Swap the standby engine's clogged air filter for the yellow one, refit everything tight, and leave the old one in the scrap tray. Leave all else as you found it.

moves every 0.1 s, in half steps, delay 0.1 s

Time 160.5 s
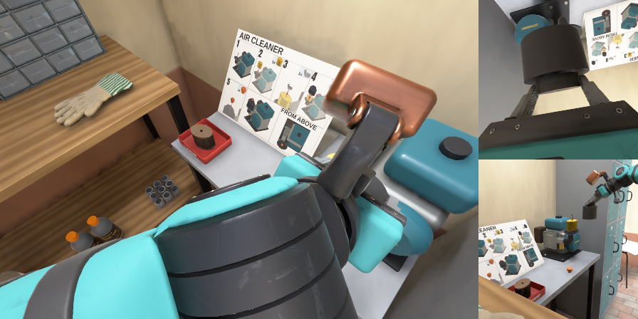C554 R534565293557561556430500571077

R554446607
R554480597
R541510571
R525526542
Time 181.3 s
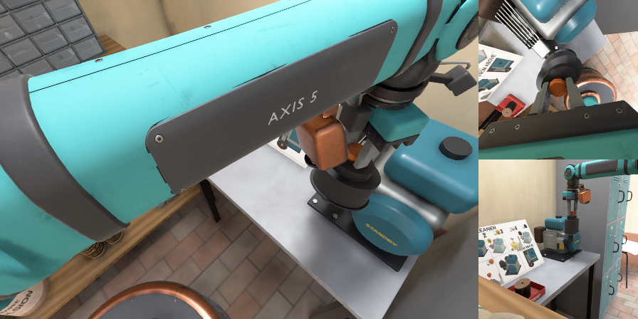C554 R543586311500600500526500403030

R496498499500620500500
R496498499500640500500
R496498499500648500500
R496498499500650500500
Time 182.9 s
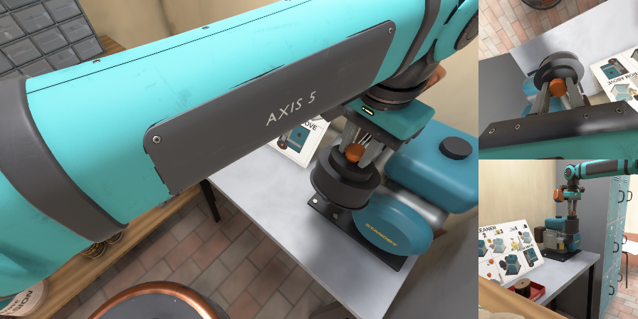C554 R543586311500600500462500592030

R494498499500652500500
R494498499500652500500
R494498499500652500500
R494498499500652500500
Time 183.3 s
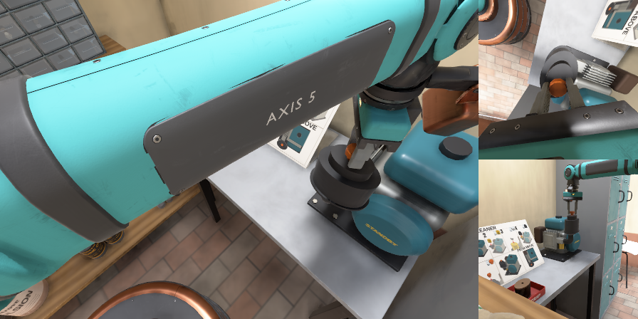C554 R543586311501600500540500591030

R494498499500652500500
R496498499500652500500
R496500499500652500500
R496500499500652500500
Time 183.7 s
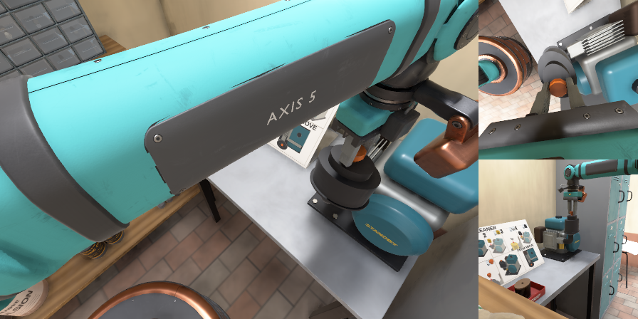C554 R543586311500600500594500534030

R496500499500652500500
R496500501500648500500
R496500501500616500500
R496500501500572500500
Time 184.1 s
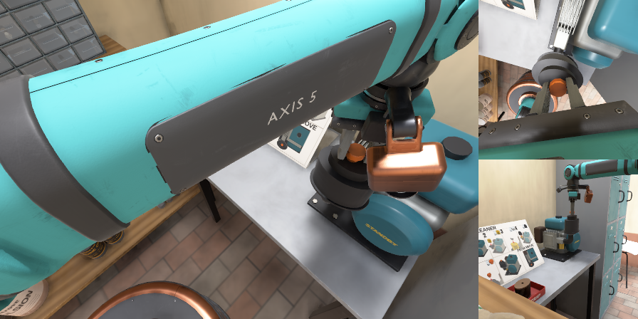C554 R543586311500600500590500456030

hold
hold
hold
hold
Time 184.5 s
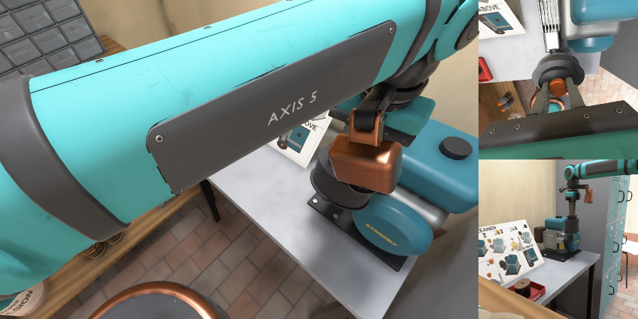C554 R543586311500600500579500438030

R498498500500500500500
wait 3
R498498500500500500515
R498498500500500500511
hold
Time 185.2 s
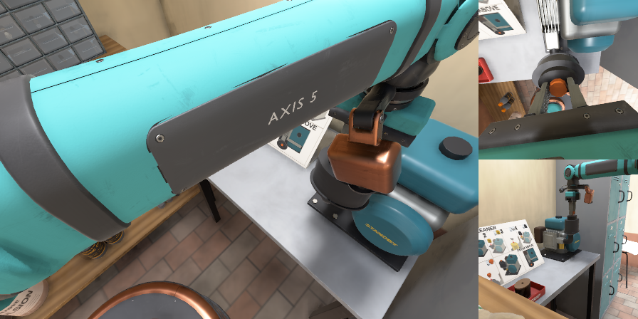C554 R543586311500600500578500438042

hold
hold
R496496499500472500500
R496498499500430500500
R496498499502388500500
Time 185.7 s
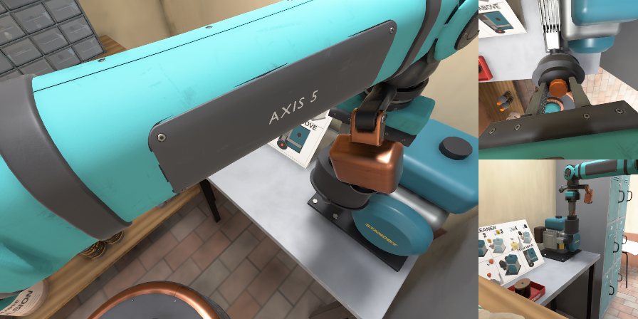C554 R543586311499600500585500448041

R496498499502364500500
R498498498502354500500
R498498498500350498500
R498498498500350498500
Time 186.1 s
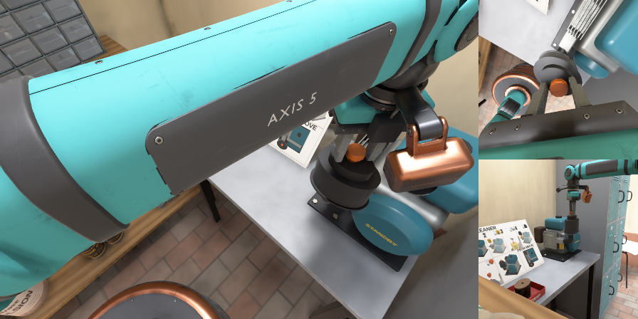C554 R543586311499600500598501519041

R498498500500350498500
R498496500500350500500
R498496500500350500500
R498496498500350500500
